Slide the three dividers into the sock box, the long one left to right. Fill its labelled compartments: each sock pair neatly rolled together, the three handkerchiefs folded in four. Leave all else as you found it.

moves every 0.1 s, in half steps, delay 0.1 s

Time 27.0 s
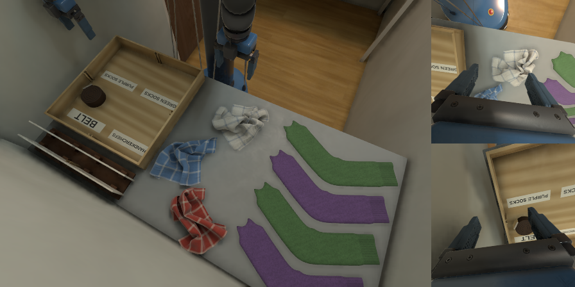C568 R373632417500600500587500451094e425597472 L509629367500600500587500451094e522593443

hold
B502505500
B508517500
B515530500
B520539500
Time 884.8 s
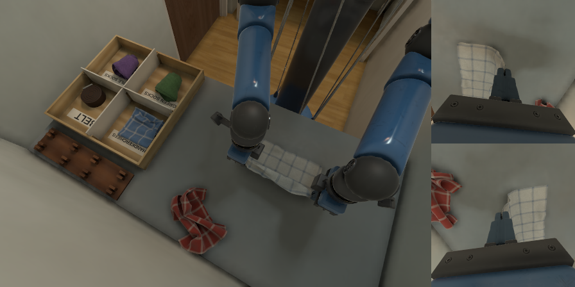C568 R512647301500600500550500587002e521580381 L561647273500600500450500413002e608582339

R511508532 L518506524
R512510530 L517508526501500498500
R513512529 L517510526
R513514526 L517514526
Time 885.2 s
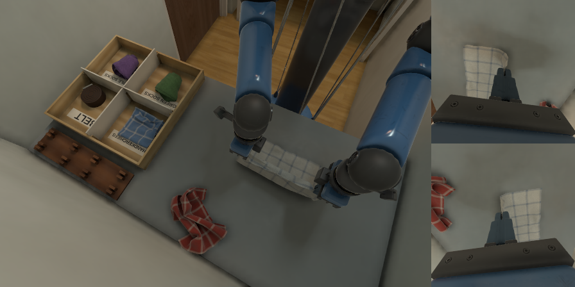C568 R515649308500600500550500587002e522582388 L565649278500600500450501413002e611583344

R513520529 L517518526
R515524530 L517522531
R517528531 L516528532
R518532533 L518534533
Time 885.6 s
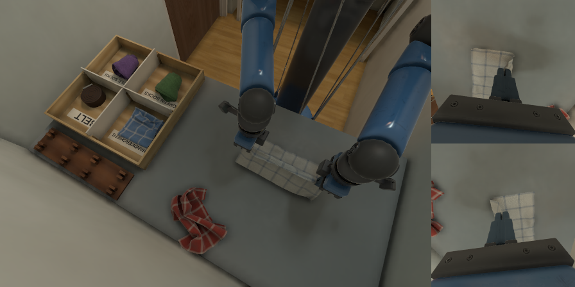C568 R518653314500600500550500587002e523583394 L569653285500600501450501413002e615583349

R517534531 L517536531
R514534527 L515534525
R511532520 L513532521
R510530519 L510530519
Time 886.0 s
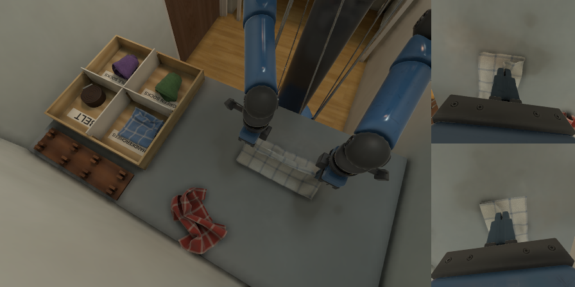C568 R521661320500600500550500587002e524583398 L573661291500600501450501413002e618584354

R511528518 L510528519
R511530518499500502500 L511528518
R509528517 L509528517
R507528516 L506528513
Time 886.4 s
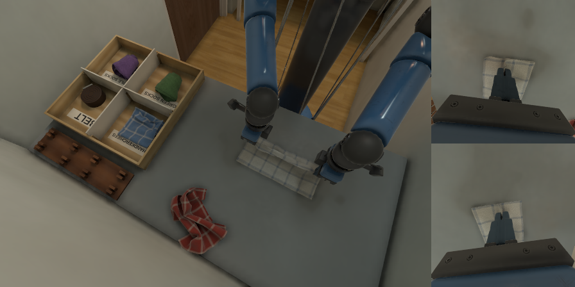C568 R524668324499600500550500587002e524583400 L575668295500600501450501413002e620583355

R506528510 L506528510
R504526509 L504526509
R502514504 L501514505
R502504501 L502504501
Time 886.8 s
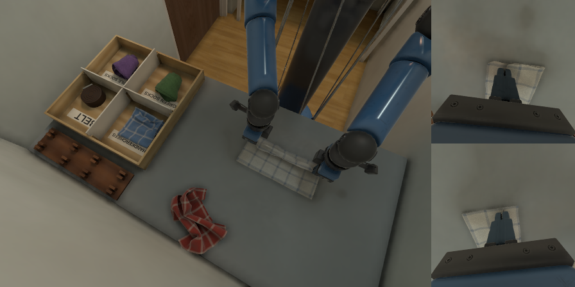C568 R525674327499600500550500587002e524583400 L576674297500600501450501413002e620583356

hold
hold
hold
hold
R496480495 L497480494498498499500
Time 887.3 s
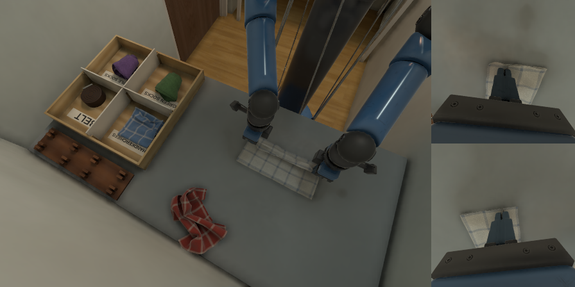C568 R525674326500600500550500587002e524583400 L576674297500600501450501413002e620583356

R492462486501500498500 L492460486
R489456482 L489456482500500500500
R489460480 L489462480
R486462473 L485462475500500500500
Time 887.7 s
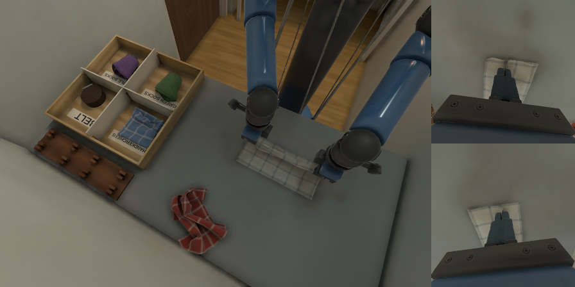C568 R523666324500600500550500587002e524583400 L574666294500600500450500413002e619583355

R481464468 L481464468
R483470469 L483470469
R486480476 L488480477
R494498490 L495498493
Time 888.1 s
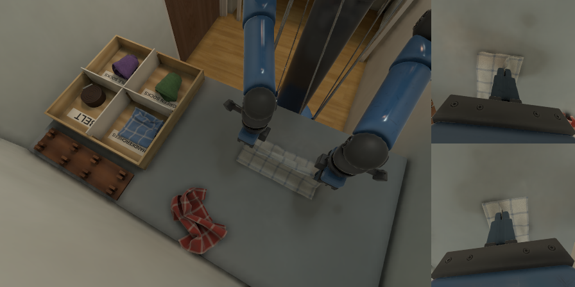C568 R519659317500600500550500587002e523583395 L570659288500600500450500413002e616583351

R504518505 L502518504
R508532514 L507532511
R507536516 L510536515
R508534514 L508534514499500502500
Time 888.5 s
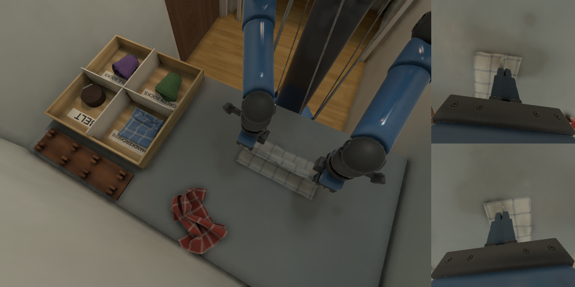C568 R520664318500600500550500587002e524583395 L571663289500600500450500413002e616584351

R507530511 L505530512
R506526510 L506526510
R506524510 L507524511
R506522510 L506524513
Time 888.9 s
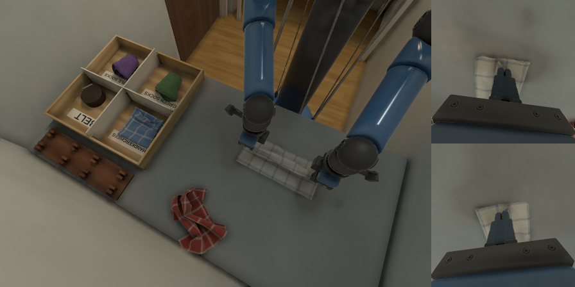C568 R521670321500600500550500587002e524583395 L572670291500600499450499413002e617584352

R506520510 L506520510
R503512506 L503512506
hold
hold
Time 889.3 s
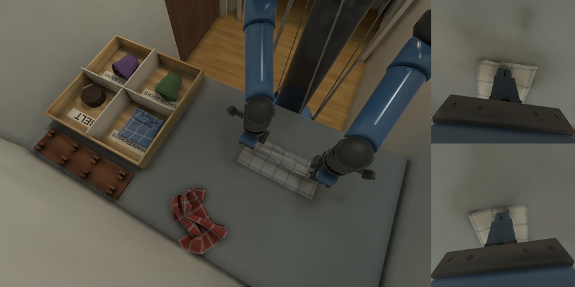C568 R522674322500600500550500587002e524583396 L573674293500600499450499413002e617584352

hold
hold
R497476494 L497476494
R495452485 L493452484
R490444481 L489444480501500498500
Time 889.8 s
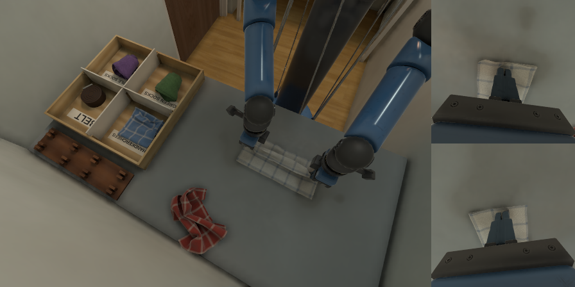C568 R522670321500600500550500587002e524583396 L573670292500600499450499413002e618584353

R486448476 L486446476
R481446466 L481444466
R476444458 L477444459
R475450455 L475452455
